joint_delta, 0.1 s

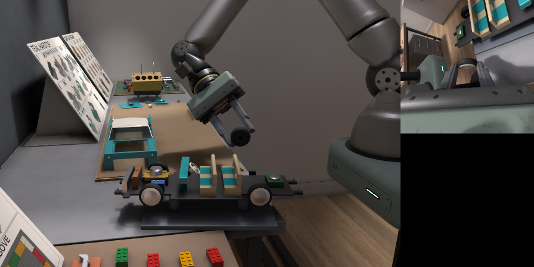R joints 52 36 42 118 18 69 -83, 384 18 105, -36 70 -62, 75 -18 -64, 37. Torso joints 457. Base. Camera 581 687 323, -17 -94 -30, -98 17 0

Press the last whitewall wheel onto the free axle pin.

R483561503523537459496490
